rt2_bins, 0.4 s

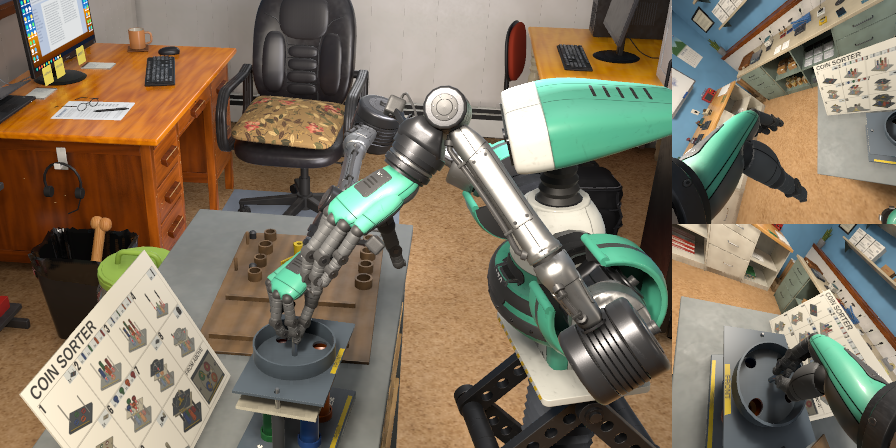R 484 67 209, 5 7 -100, 81 58 8, 0, tips 15 40 123, 25 51 125, 6 53 125, -9 40 59, -20 37 55. L 425 331 480, 0 -1 -100, -96 -26 0, 96, tips 15 12 123, 21 -106 124, 4 -106 125, -13 -107 122, -28 -104 102. Base. Camera 548 1185 977, -10 -89 -45, -99 11 1

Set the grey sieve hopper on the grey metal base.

0 128 128 123 128 128 128 255 128 128 128 128 128 128 128 128 128 128 128 128 128 128 128 128 128 128 128 128 128 0 128 128 128 128 128 128 128 128 128 128 128 128 128 128 128 128 128 128
